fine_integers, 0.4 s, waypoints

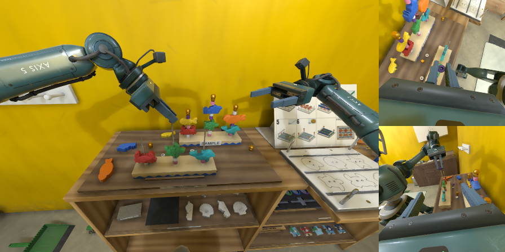R 510 -271 272, -14 98 -15, 99 14 0, 91. L 458 29 240, 11 -61 -78, -99 -17 0, 17. Base. Camera 119 -5 409, 86 -4 -52, -5 -100 0
51013,-27070,27179,-12061,-13957,-10362,9118,45831,2916,23960,20094,-16904,7005,1706,0,0,0

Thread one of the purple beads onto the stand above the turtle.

51016,-27068,27177,-12062,-13956,-10363,9118,45843,2981,19584,20101,-16896,6999,1392,-2,4,0
